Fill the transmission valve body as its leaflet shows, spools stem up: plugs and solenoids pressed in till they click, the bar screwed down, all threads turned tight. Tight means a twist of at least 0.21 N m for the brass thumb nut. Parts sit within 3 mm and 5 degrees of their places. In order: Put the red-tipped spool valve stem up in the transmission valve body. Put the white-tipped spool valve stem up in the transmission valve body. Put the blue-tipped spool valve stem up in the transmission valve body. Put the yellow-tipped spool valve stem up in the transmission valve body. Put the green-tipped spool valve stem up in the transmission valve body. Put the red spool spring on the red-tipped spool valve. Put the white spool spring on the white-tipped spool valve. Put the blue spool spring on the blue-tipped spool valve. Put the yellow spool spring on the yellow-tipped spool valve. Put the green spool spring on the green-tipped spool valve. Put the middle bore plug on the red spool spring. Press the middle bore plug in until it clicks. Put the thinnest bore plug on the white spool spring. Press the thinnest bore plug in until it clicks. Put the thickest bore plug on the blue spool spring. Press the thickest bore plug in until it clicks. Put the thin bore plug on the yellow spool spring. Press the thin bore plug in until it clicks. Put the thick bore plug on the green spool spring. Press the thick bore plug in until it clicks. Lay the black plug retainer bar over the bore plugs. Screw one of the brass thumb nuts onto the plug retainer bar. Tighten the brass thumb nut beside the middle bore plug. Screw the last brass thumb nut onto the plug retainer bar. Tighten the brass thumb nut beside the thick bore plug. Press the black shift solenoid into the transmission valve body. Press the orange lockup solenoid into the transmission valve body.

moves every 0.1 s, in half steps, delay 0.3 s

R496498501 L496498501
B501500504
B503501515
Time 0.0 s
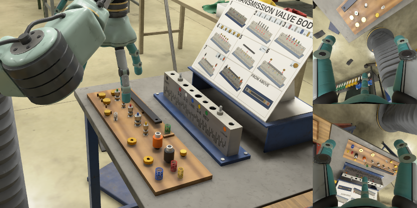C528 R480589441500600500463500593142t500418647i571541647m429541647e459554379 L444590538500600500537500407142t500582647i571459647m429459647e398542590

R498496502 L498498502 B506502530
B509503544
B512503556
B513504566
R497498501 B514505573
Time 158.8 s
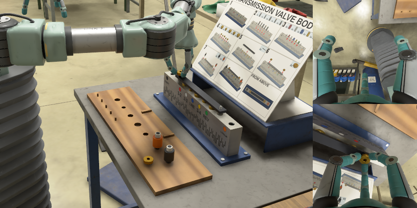C528 R525626542500600500475500597022t500481645i516510645m484509646e501574475 L408590587500600500579500439142t500582647i571459647m429459647e342542609

R496496497500590500500t500499500i499500500m500499500
R496496499500528500500t500498500i501501500m499500500
R496496499500454500500t500497500i502501500m498501500
R496496499500398500500t500496500i502501500m497501500
R496496499500366500500t500498500i502501500
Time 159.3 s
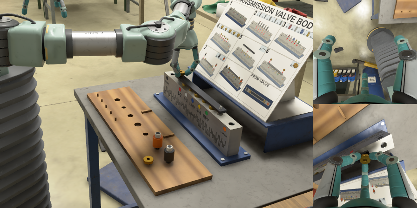C528 R525626542500600500558500582024t500480645i518511646m483510646e501578476 L408590587500600500579500439142t500582647i571459647m429459647e342542609

R496496499500356500500
R498496500500354500500t500499500i502501500m497502500
R498496500500354500500t500498501i502501500
R496496499500352500500
R496496499500352500500t500498501i502501501
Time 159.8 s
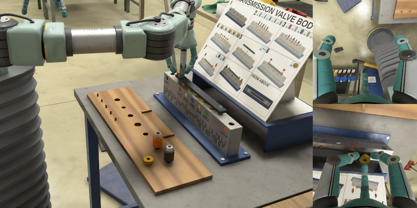C528 R525625542500600500488500599031t500476645i520512646m480511646e501575476 L408590587500600500579500439142t500582647i571459647m429459647e342543609

R496496497500352500500
R496496497500354500500
R496496497500354500500
R496498499500354500500
R496496499500352500500
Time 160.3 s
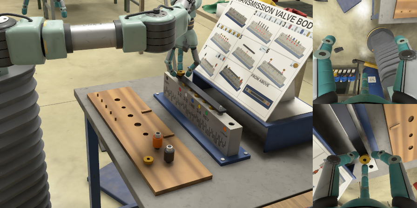C528 R525625542500600500408500539036t500474647i523513647m477513646e501571475 L408590587500600500579500439142t500582647i571459647m429459647e342543609

R496498499500352500500
R496496499500352500500
R496496499500354500500
R498496500502354500500
R498496498502354500500
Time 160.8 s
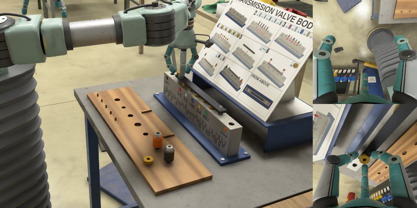C528 R525625542500600500420500440036t500474647i523513647m477513646e501567475 L408590587500600500579500439142t500582647i571459647m429459647e342543609

R496496497500352500500
R496496497500352500500t500505500i495497500m504498500
R496496499500352500500
R498496500500378500500t500505500i495497499m504498500
R498496500500422500500t500504500i496497499m504498500
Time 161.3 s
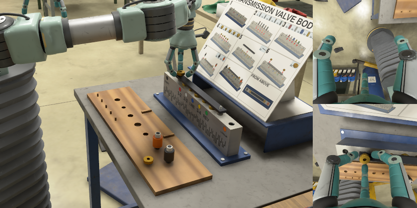C528 R525625542500600500511500401036t500474647i523513647m477513646e501564475 L408590587500600500579500439142t500582647i571459647m429459647e342543609

Rt500502499m502499499
Rt500506497i492495496m507496497
Rt500509496i488493494m510494495
hold
hold
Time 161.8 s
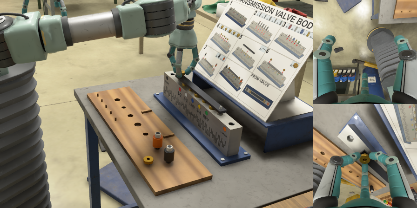C528 R525625542500600500569500428025t500479647i517510647m482510646e500561476 L408590587500600500579500439142t500582647i571459647m429459647e342543609

Ri490493495
R494496497
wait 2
Rt500510496i488492494m510494495
Rt500511495i486492493m511493494
Rt500512495i485491492m513492493
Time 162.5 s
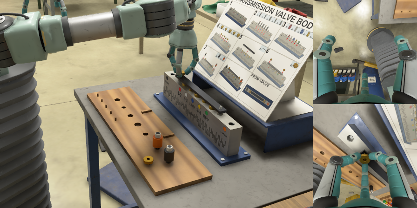C528 R525625542500600500569500428023t500480646i517510646m484510646e500561475 L408590587500600500579500439142t500582647i571459647m429459647e342542609

hold
R494496497500508500500t500515493i481488489m516490491
R494496497500544500500t500523487i472483480m525485482
R494496497500588500500t500525485i469482477m528483479
R496496497500620500500e501520506
R496496497500636500500i468483476m526482480
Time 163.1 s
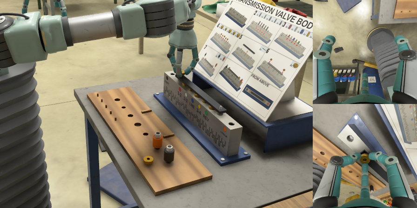C528 R525626542500600500568500426021t500481646i517509646m484509645e500561475 L408590587500600500579500439142t500582647i571459647m429459647e342542609

R496494497500640500500
R496496497500642500500
R496494497500640500500
R496496497500640500500
R496496497498640500500
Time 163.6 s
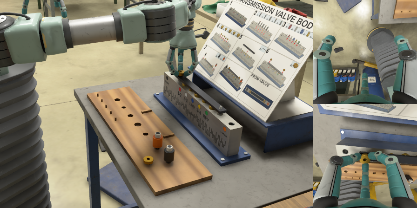C528 R525626542500600500490500401020t500481645i517508646m486510645e501564475 L408590587500600500579500439142t500582647i571459647m429459647e342542609

R496496497500642500500i468485477m526482480
R496494497500642500500
R496494497500642500500
R496496497500640500500
R496496497500634500500
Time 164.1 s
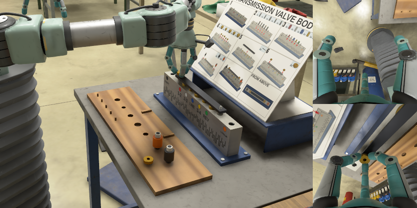C528 R525626542500600500411500454020t500481645i516508645m485509645e501567475 L408590587500600500579500439142t500582647i571459647m429459647e342542609

R496496497500596500500
R496496497498554500500
hold
hold
R496494497500500500500
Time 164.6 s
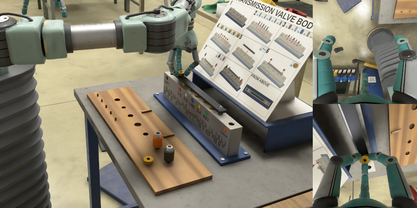C528 R525626542500600500408500540020t500482645i515509645m484509645e501571475 L408590587500600500579500439142t500582647i571459647m429459647e342542609

hold
R496494497500520500500
R496494497500556500500
R496494497500586500500
R496494497500596500500
R496494497500592500500
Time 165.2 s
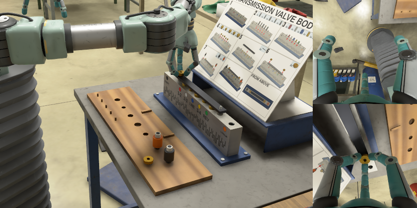C528 R525626542500600500411500546020t500482645i515509645m484509645e501571475 L408590587500600500579500439142t500582647i571459647m429459647e342542609

R494494497500582500500
R494494497500564498500i469483477m527480479
R494494497500540498500
hold
Ri467486477m525478479
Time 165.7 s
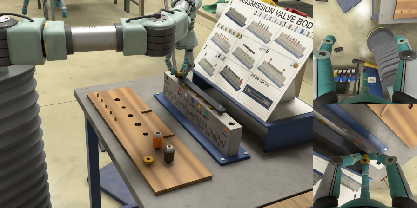C528 R525626542500600500453500588020t500482645i516508645m485510645e501573475 L408590587500600500579500439142t500582647i571459647m429459647e342542609

hold
hold
R496494497500518500500
R496494497500534500500
R494494497500536500500i467487477m524476479
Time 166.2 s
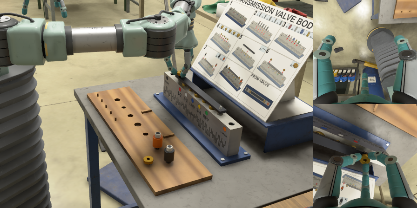C528 R525626542500600500469500595020t500482645i517507645m486511645e501574475 L408590587500600500579500439142t500582647i571459647m429459647e342542609

hold
hold
Rt501524487i466488477
hold
hold
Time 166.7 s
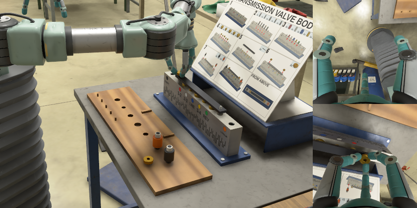C528 R525626542500600500485500599020t500482645i517507645m486511645e501574475 L408590587500600500579500439142t500582647i571459647m429459647e342542609

R496494497500520500500i466489476m523475478
R496494497500536500500
R496496497500536500500
Rt501523486i465489476m523474478
hold
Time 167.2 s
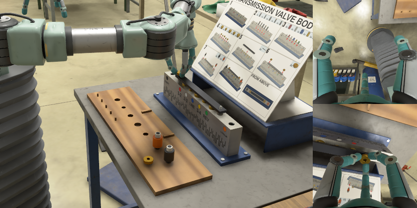C528 R525626542500600500487500599020t500482645i517508645m485511645e501575475 L408590587500600500579500439142t500582647i571459647m429459647e342542609

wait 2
R496494497500502500500t500512494i481493490m514487490
Rt500500501i499500500m501500500
Rt500499500i501501500m499500500
Rt500497500i502502500m498500500
Rt500497499i502502499m497500499
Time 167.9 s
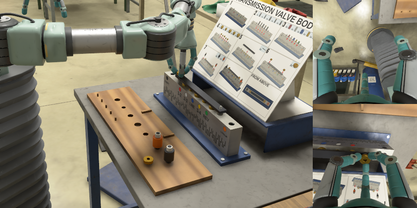C528 R525626542500600500502500600021t500482645i517507645m485512645e501575475 L408590587500600500579500439142t500582647i571459647m429459647e342542609

Rt500495500i504503500m495500500
R496498499i503503501m494499501
Rt500496501i503503501
R495486495500498500500
R494468487500494500500i501502500
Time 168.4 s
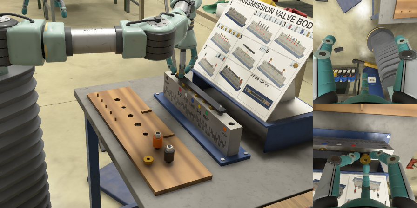C528 R525625542500600500503500600030t500477645i521510646m482514645e501575475 L408590587500600500579500439142t500582647i571459647m429459647e342542609

R487456466500470500500t500498500i501502500m498501500
R479460438500430500500
R473474417500394500500
R472488407500370500500
R472498409500362500500
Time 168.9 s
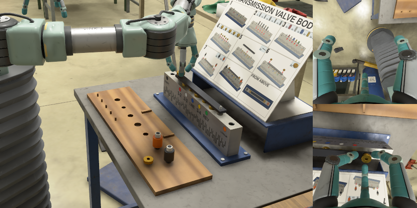C528 R525622540500600500499500600038t500473646i523513647m477513646e502573473 L408590587500600500579500439142t500582647i571459647m429459647e342542609

R472504410500358502500
R471508412498356500500
R471510412498356500500
R471510412498356500500
R473510413500356502500
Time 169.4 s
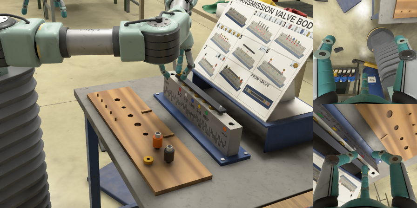C528 R520620522500600501424500565040t500472646i524514647m476514646e503569454 L408590587500600500579500439142t500582647i571459647m429459647e342542609

R473512413500356502500
R473514415500356500500
R473516415500356500500
R473516415500356500500
R473516415498356500500
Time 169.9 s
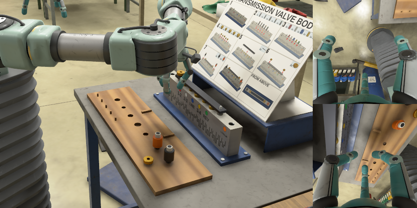C528 R515623505500600500405500469040t500472646i524514647m476514646e500569435 L408590587500600500579500439142t500582647i571459647m429459647e342543609

R473516415498356500500
R473516415498356500500
R473518415500356500500
R473520415500356500500
R473520415500356500500
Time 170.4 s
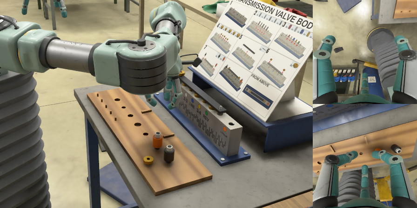C528 R509626487500600500477500403040t500472646i524514647m476514646e494571418 L408590587500600500579500439142t500582647i571459647m429459647e342543609

R473522413498358500500
R472524409498360500500e440520430
R473528413498382500500e440520432
R476528421500418502500
R481522442500454502500
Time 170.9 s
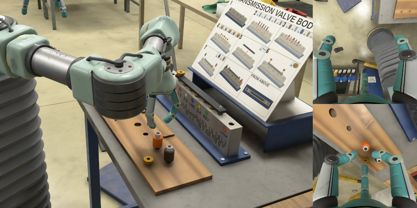C528 R504631470500600500571500429040t500472646i524514647m476514646e483576402 L408590587500600500579500439142t500582647i571459647m429459647e342543609

R487514466
R494504487500492500500
hold
hold
hold
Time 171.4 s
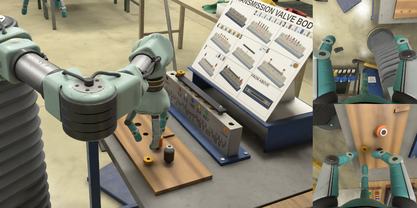C528 R500637455500600500598500479040t500472646i524514647m476514646e472579390 L408590587500600500579500439142t500582647i571459647m429459647e342543609

hold
hold
hold
R498498502
hold
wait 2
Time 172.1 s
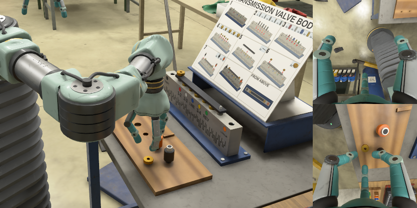C528 R500637455500600500598500480040t500472646i524514647m476514646e472579390 L408590587500600500579500439142t500582647i571459647m429459647e342543609

R498516500500502500500
R496534501500504500500
R496558501500506500500
R496568501500508500500t500503500i497498500m503498500
R496564501t500510500i496497500m509495500
R496550499i496497500
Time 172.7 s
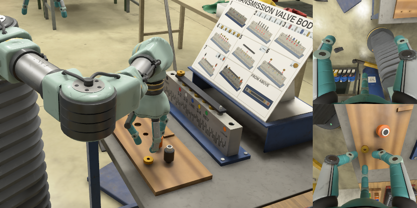C528 R500639455500600500598500479040t500472646i524514647m476514646e472579390 L408590587500600500579500439142t500582647i571459647m429459647e342543609

R496528499500500498500t500504500i496497500m504497500
Rt500502500i496498500m502498500
Ri498499499m502499499
Rt500505498i494497497m507496497
R498498500t500508497i490494495m511494495
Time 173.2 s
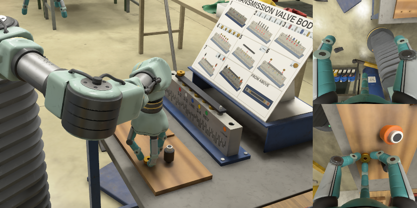C528 R500651455499600500597500476025t500480646i520511647m483510647e474579391 L408590587500600500579500439142t500582647i571459647m429459647e342543609

R498498500t500509496i489494495m512494494
hold
R498492500
R502470502m510494495e502506502
R509444507
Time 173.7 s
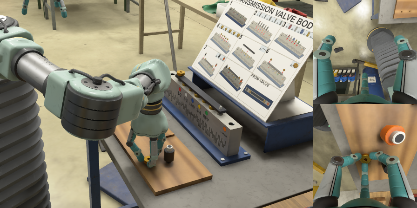C528 R500652455500600500597500476022t500482646i518510646m484509646e474579391 L408590587500600500579500439142t500582647i571459647m429459647e342543609

R531418523500498500500
R555406539500494500500
R578404555500492500500
R591412565500492500500
R601422568500492500500
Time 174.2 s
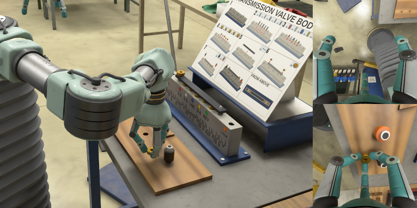C528 R503643457500600500597500476022t500482646i518510646m484509646e474579392 L408590587500600500579500439142t500582647i571459647m429459647e342543609

R604432571500492500500
R608440572500492500500
R612448572500490498500i489493494m511493494
R614460573500490498500e556466622
R614474571498492498500e549470625
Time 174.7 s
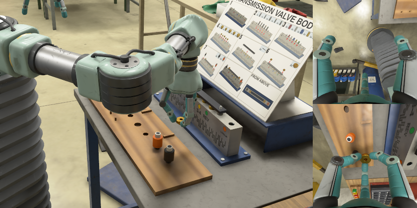C528 R523627470499600500598501482022t500482646i518511646m484509646e487574407 L408590587500600500579500439142t500582647i571459647m429459647e342543609

R600488558498494498500t500510495i488493494m513493493e537476613
R576500542t500511494i486492493m514492492e528490593
R545506523t500512495m515492492e515498559
Ri486491493m515491492e507498532
Rt500507497i490494496m510494495
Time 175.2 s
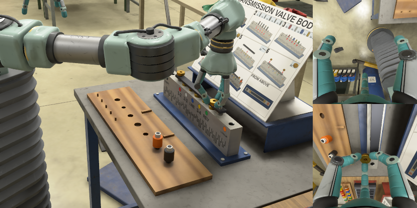C528 R546622484499600500599501488022t500482646i518510646m484509646e498569430 L408590587500600500579500439142t500582647i571459647m429459647e342542609

R498496500
R496496501500500498500t500508496
R498496502
hold
R496498499
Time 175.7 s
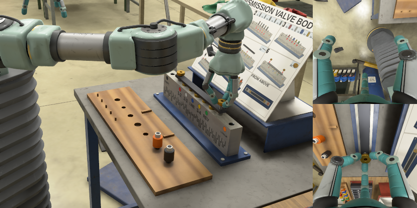C528 R551623486500600500599500488022t500482646i519510646m485509646e500568437 L408590587500600500579500439142t500582647i571459647m429459647e342543609

R494502499
R494506497
R496508497
R496508499
R498506500500524500500
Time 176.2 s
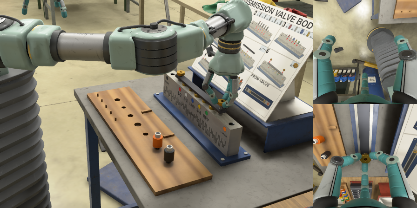C528 R551623486500600500599500488022t500482646i519510646m485509646e500568437 L408590587500600500579500439142t500582647i571459647m429459647e342543609

R498502500500568500500
R498502502500608500500t500510496i489494494m511493494
R496502501500632500500t500511495i487493493m513492493
R496500501500642498500t500512494i485493492m514491492
R496500501500644498500i486493493
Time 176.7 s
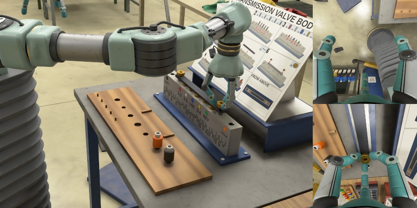C528 R550624486500600500595500469022t500481646i518509646m484509646e500569437 L408590587500600500579500439142t500582647i571459647m429459647e342543609

R498500502500646500500i486492493
R498500502500646500500t500512495
R498500502500646500500
R498500502500644500500
R498500502500644500500
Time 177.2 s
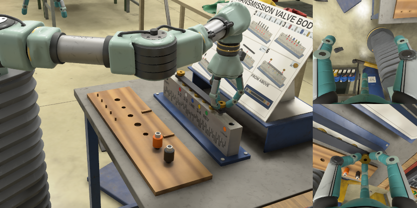C528 R550625487500600500527500404021t500482645i518510646m484509646e500571436 L408590587500600500579500439142t500582647i571459647m429459647e342543609

R498500502500644500500
R500500502500646500500
R500500502500646500500
R500500502500646500500
R500500502500646500500
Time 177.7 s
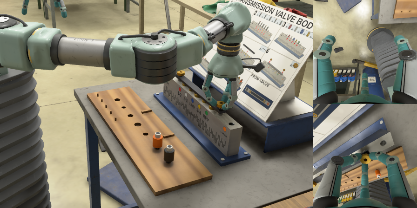C528 R550625487500600500432500427021t500482646i518510646m485509646e500573437 L408590587500600500579500439142t500582647i571459647m429459647e342543609

R500500500500644500500
R500500500500644500500
R498500500500644500500
R498500500500646500500
R498500500500646500500
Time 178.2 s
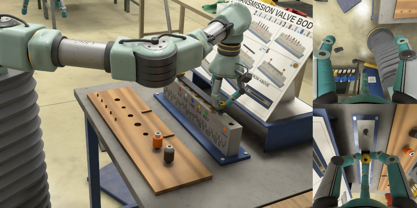C528 R551625487500600500402500520021t500483645i519510646m485509646e501575438 L408590587500600500579500439142t500582647i571459647m429459647e342543609

R498500500500646500500
R498500500500644500500i483493492m512490493
R498500500500644500500
R496500499500644500500
R496500499500644500500e501504506
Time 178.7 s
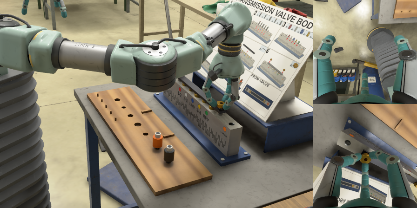C528 R551625487500600500465500594021t500482646i519509646m486509645e501578438 L408590587500600500579500439142t500582647i571459647m429459647e342543609

R496500499500646500500
R496500499500646500500i484494493
R496500499500626500500t500506497i492497497m506495497
R498500500500590500500t500501500i500499500m501500500
R498500502500528498500t500499500i502500500m499501500
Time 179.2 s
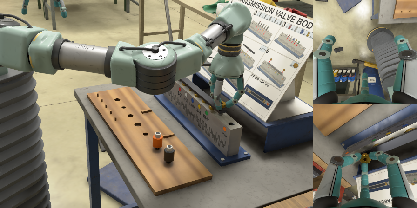C528 R551625486500600500561500579021t500482646i518509646m485508645e501580439 L408590587500600500579500439142t500582647i571459647m429459647e342542609

R497500504500456498500t500498500i502502500m498502500
R495500503500398498500t500497500i503503500m497502500
R495498503500366500500t500497500m497502500
R496496499500356500500t500498499i501500500
R496494499500354500500t500498499m498501500
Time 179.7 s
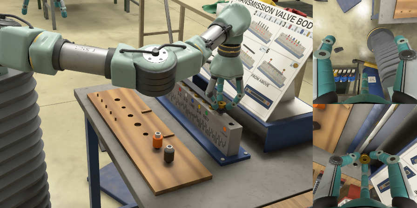C528 R551625487500600500583500556027t500478647i520510646m483510646e501581439 L408590587500600500579500439142t500582647i571459647m429459647e342543609

R496494499500354500500t500498500i500501500m497502500
R496496499500352500500
R496496499500352500500i501502501m498501501
R496496499500352500500
R496496499500354500500t500499500
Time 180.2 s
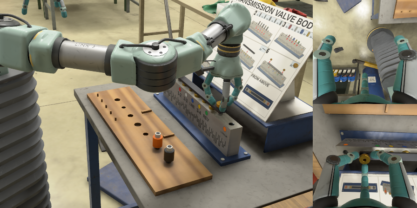C528 R551625487500600500496500600034t500475646i522512646m479512646e501578438 L408590587500600500579500439142t500582647i571459647m429459647e342542609

R496494499500354500500
R496496499500354500500
R496494499500352500500
R498496500500352498500
R496496499500352498500
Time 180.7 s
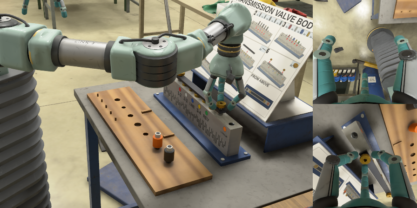C528 R551625487500600500412500547037t500473646i523513647m477513647e501575437 L408590587500600500579500439142t500582647i571459647m429459647e342542609

R496496499500352500500
R496496499500352500500
R496496499500354500500
R496496499500354500500
R498496500500354498500
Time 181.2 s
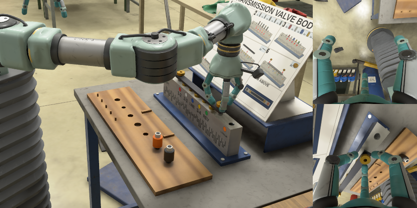C528 R551625487500600500415500447037t500473646i523513647m477513647e500573437 L408590587500600500579500439142t500582647i571459647m429459647e342542609

R496494499500352500500
R496494499500352500500
R496494499500352500500
R498496500500352500500
R498496500500352500500
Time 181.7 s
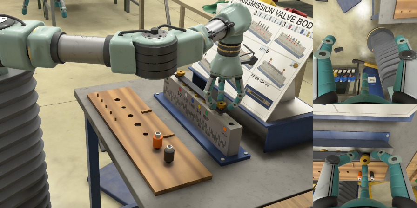C528 R551625487500600500503500400037t500473646i523513647m477513647e500571437 L408590587500600500579500439142t500582647i571459647m429459647e342542609

R498496500500352500500t500504500i495497500m505497500
R496496499500354500500
R496496499500378500500t500504501i495497500m505497500
R496496499500422500500t500504501i496498500m504498500
Rt500505500m501500500
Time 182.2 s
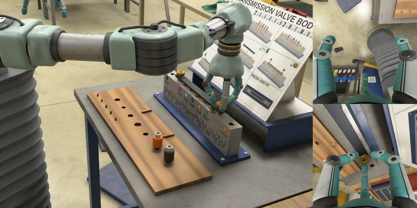C528 R551625487500600500588500453032t500475646i521512647m479512647e500569437 L408590587500600500579500439142t500582647i571459647m429459647e342542609

Rt500503498i495497498m506497497
Rt500506496i492495495m510495494
Rt500507496i490494494m512494494
R496496499500508500500t500508497
R496494499500546500500t500508497m511494495
